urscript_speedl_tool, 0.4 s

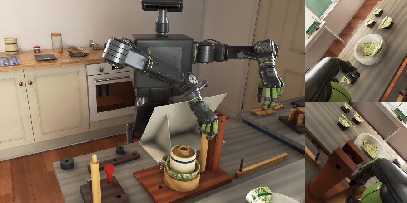R 227 511 939, 1 100 5, 69 3 -72, 20, tips 16 28 125, 24 62 125, 6 64 126, -10 43 56, -22 42 51. L 448 385 974, 0 100 0, -5 0 100, 54, tips 15 -12 124, 24 -81 126, 6 -82 125, -10 -40 66, -22 -39 60. Base. Camera 1483, 1 37 93, 100 -3 0

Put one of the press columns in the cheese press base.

speedl(in_tool([-0.004, 0.000, 0.003, 0.00, 0.00, 0.00]), a=5) # right
rq_move(241) # right
set_thumb([0.000, 0.000, 0.000]) # right
set_index([0.000, 0.000, 0.000]) # right
set_middle([0.000, 0.000, 0.000]) # right
set_ring([0.000, 0.000, 0.000]) # right
set_little([0.000, 0.000, 0.000]) # right
speedl(in_tool([0.000, 0.000, 0.000, 0.00, 0.00, 0.00]), a=5) # left
rq_move(110) # left
set_thumb([0.000, 0.000, 0.000]) # left
set_index([0.000, 0.000, 0.000]) # left
set_middle([0.000, 0.000, 0.000]) # left
set_ring([0.000, 0.000, 0.000]) # left
set_little([0.000, 0.000, 0.000]) # left
set_base([0.000, 0.000, 0.000])
